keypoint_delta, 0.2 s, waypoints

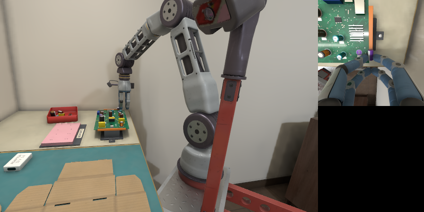R -177 270 920, 1 100 -1, -29 1 96, 9, tips 18 -13 147, 18 12 148, -18 8 147, -18 -6 147. Base. Camera 1129, 2 26 96, 100 -8 0

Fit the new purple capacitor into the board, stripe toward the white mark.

R504501501494500492492500501t500499500i500500500m500500499r500499499 B500500500
